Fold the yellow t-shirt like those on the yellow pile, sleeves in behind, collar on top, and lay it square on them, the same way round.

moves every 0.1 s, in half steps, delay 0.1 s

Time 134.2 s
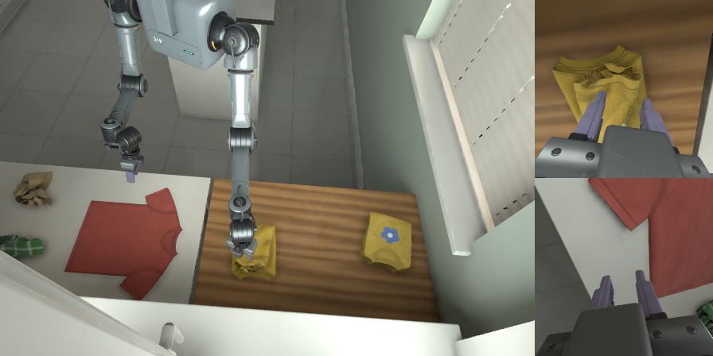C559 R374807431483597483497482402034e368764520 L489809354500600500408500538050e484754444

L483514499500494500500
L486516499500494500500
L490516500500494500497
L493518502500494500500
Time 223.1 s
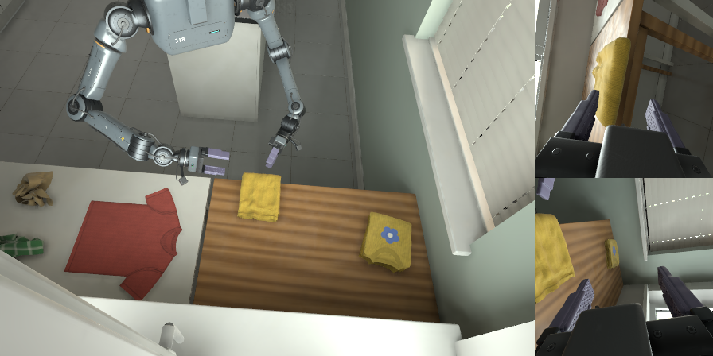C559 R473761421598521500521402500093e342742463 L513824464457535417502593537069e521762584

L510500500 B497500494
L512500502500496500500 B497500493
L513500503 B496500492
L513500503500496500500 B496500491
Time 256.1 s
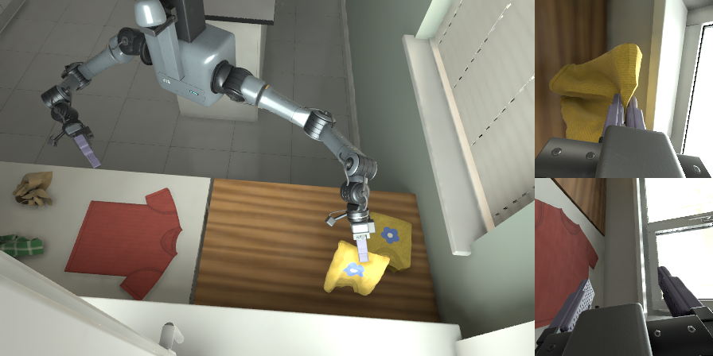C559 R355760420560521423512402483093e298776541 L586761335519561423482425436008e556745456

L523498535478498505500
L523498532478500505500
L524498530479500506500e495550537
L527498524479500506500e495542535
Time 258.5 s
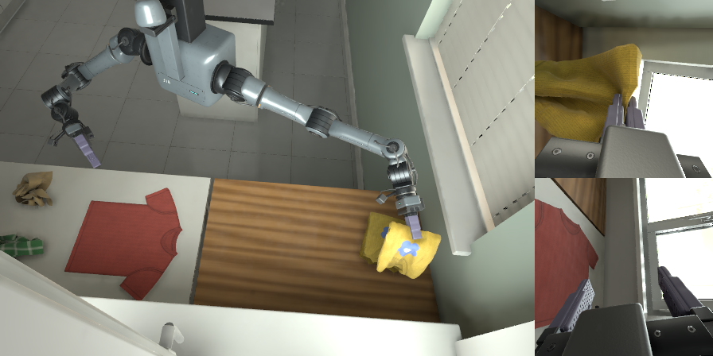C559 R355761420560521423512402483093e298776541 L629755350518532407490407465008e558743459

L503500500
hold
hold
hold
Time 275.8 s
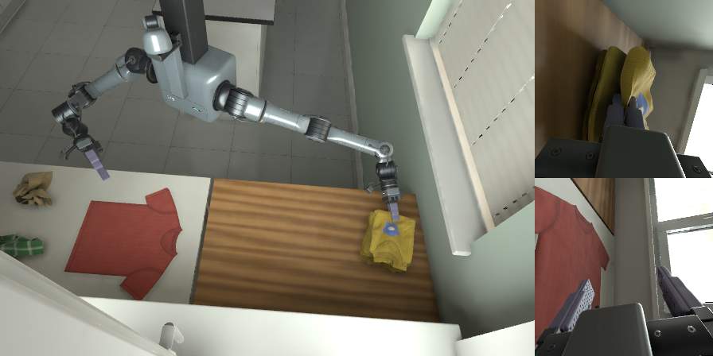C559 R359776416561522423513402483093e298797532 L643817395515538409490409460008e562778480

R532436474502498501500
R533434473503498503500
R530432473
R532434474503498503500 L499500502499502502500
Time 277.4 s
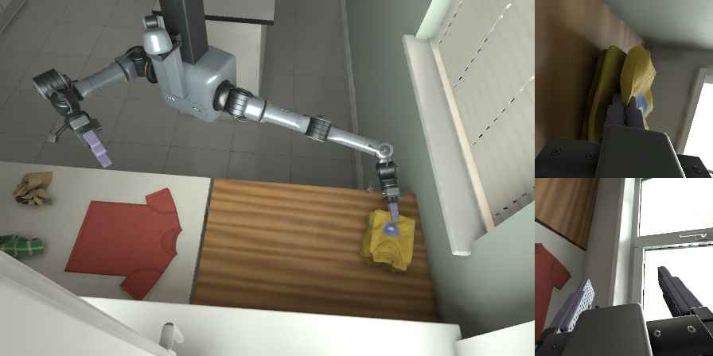C559 R386719393562532428521405476093e315750485 L643817395515537408490409461008e562777480

R526442478502500501500
R522452479502500501500
R518460484502500501500
R515470489
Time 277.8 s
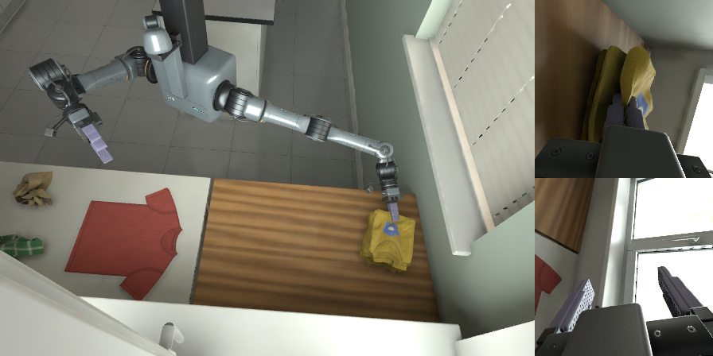C559 R392707388562533429522406475093e324736481 L643817395515537408490409461008e562777480

R511478493
R504490495500500500500
R501496498
hold
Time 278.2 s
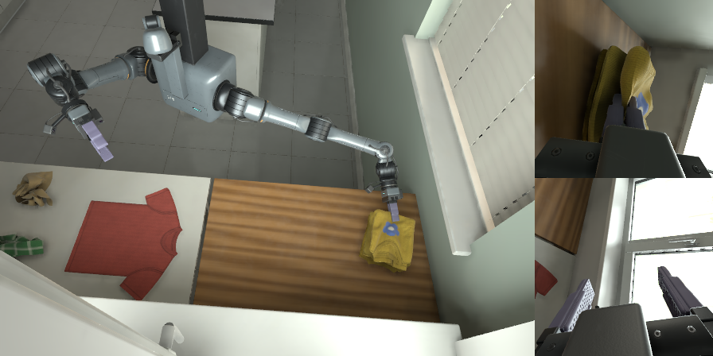C559 R394702386562534429522406474093e328731480 L643817395515538408490409461008e562777480

hold
R500500500502500501500 L500500497
L499500494
R500500500500500503500 L498498490498500499500
R500502500502500504500 L496500489
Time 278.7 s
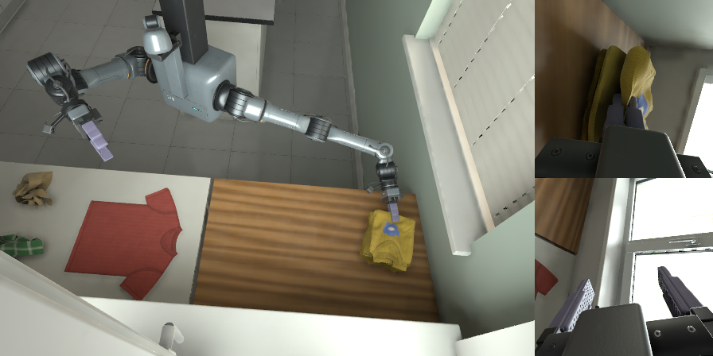C559 R394702386562535429523406474093e328730480 L643817395515537408490409461008e562777479

R500500500505500504500e504480508 L495500488
Re500476510 L496498486
R500498500503500503500 L497498485497498500500
R500500500505500504500e505480507 L497500485
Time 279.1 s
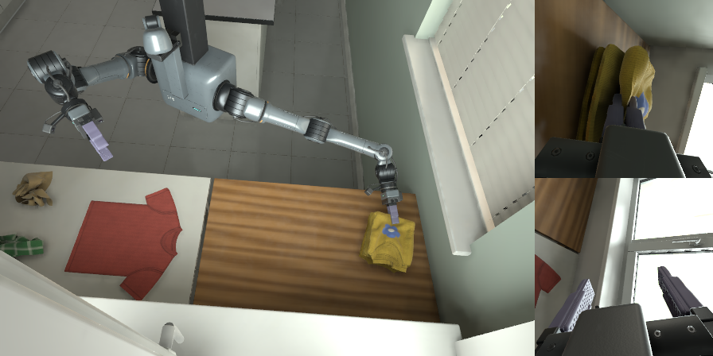C559 R394702386561538430525407472093e329726482 L642817392515537408489408461008e562779479

R500500500505500504500e504478508 L496502486
R499498502503500503500e502482507 L496498486
R500500500503500503500e506484505 L496498486498500499500
R500500500505500504500 L496500486
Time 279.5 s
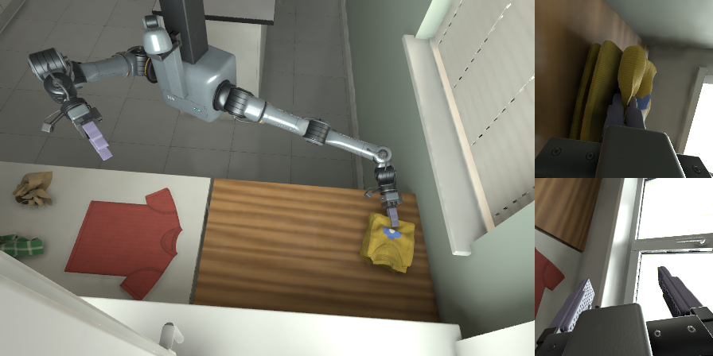C559 R394702386560541431527409469093e330722483 L641817389516536408490408462008e561781478

R500500500505500504500 L496500486
R500500500503500503500 L497498485497498500500
R500500500503500503500e505482507 L497500485
R500500500503500503500e504480508 L495502488
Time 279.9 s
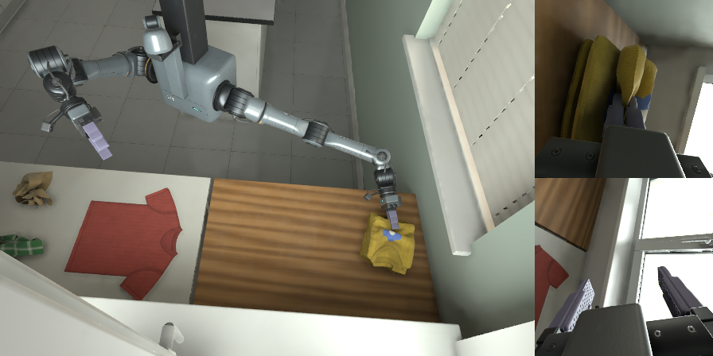C559 R394702386559545433529411466093e332719484 L640816386517535408489408463008e560783477

R498500499502500504500e505484507 L496500489
L498500493
hold
hold
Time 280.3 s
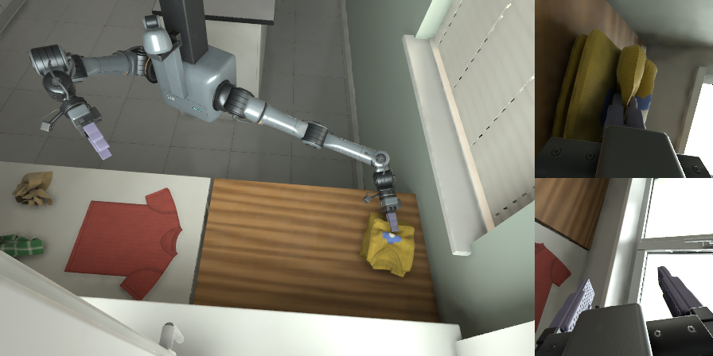C559 R394702386558547433531412465093e333716485 L639816384517534408490407464008e560783476

L500500500
hold
hold
hold
hold
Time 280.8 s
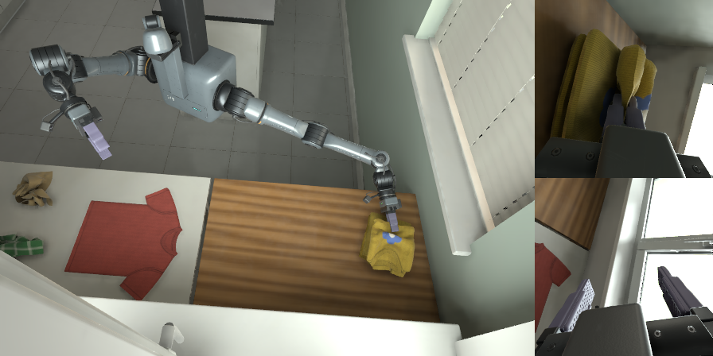C559 R394702386558547433531412465093e333716485 L639816384517534408490407464008e560783476

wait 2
L500494497
L499488494500498500500
L500482490501498498500
L500478487503498497500
L500470484503498497500
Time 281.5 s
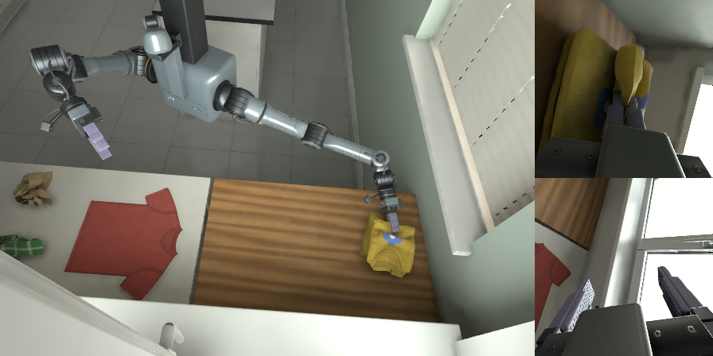C559 R394702386558547433531412465093e333716485 L639814383518535408490408463008e560784477

L500466484504496498500
L500464482504496498500
L501466480503496497500
L501468480503496497500
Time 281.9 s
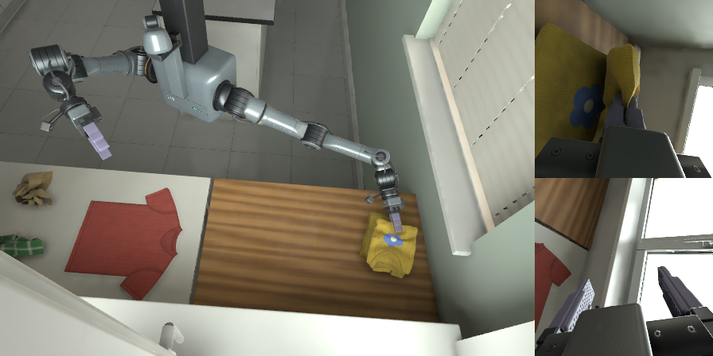C559 R394702386558547433531412465093e333716485 L639808380520537409489409460008e560784476

L501470480504496498500
L501472480
L501472480503498497500
L501474480503496497500
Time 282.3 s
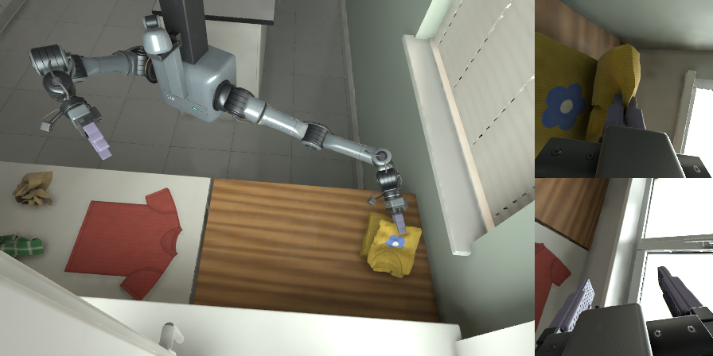C559 R394702386558547433531412465093e333716485 L640801375523539411488410458008e560782474

L499474479500496497500
L501476480498496499500
L501478480498496499500
L501476480498496499500
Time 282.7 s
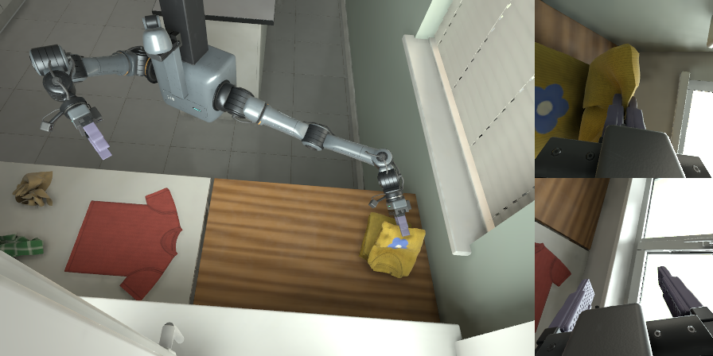C559 R394702386558547433532412465093e333716485 L640795370527539412488411457008e560780471

L502476478500496497500
L501478477500496497500
L501480477498496499500
L502480478498496499500
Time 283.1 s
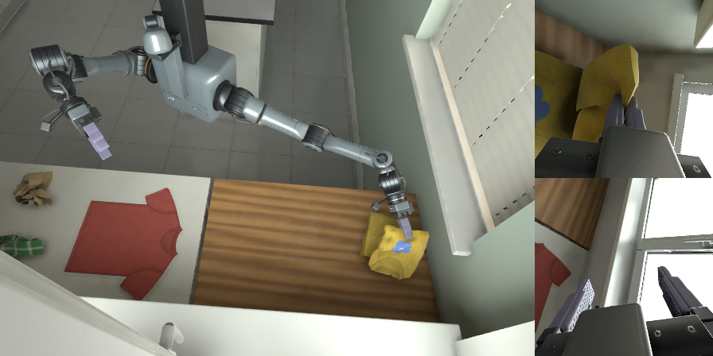C559 R394702386558547433531412465093e333716485 L640790366530538413488411457008e560778468

L502480478500496497500
L502482478500494497500
L501482477
L501486480498496499500
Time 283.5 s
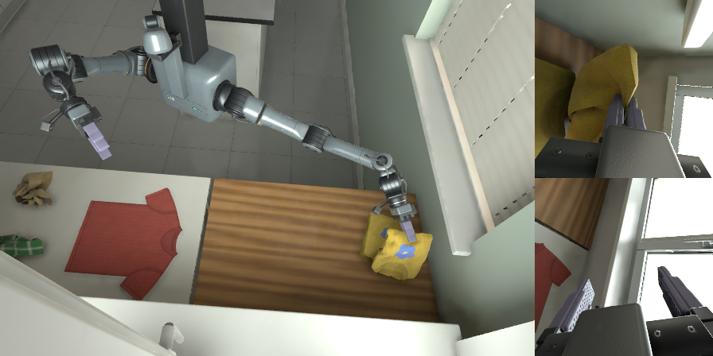C559 R394702386558547433531412465093e333716485 L640786361533537413488411457008e559775465

L501488483
L502494488500498500500
L501494493
L501496496
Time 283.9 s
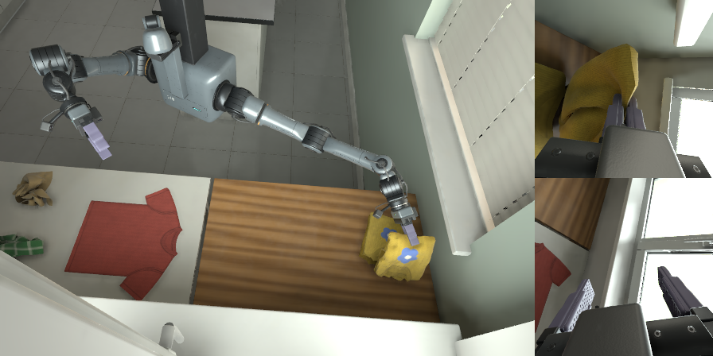C559 R394702386558547433531412465093e333716485 L640783357535537414488411457008e559773463

hold
hold
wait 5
L498498499
L498496496500498500500
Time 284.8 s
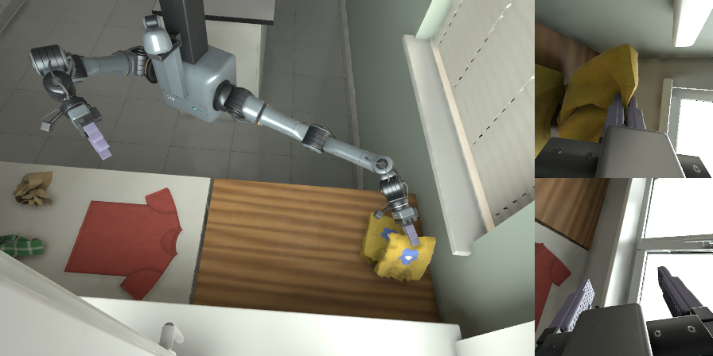C559 R394702386558547433531412465093e333716485 L641783356535537414488411457008e559772462

L499494494500498497500
L499492492
L499488492500498500500
L499486492500498500500
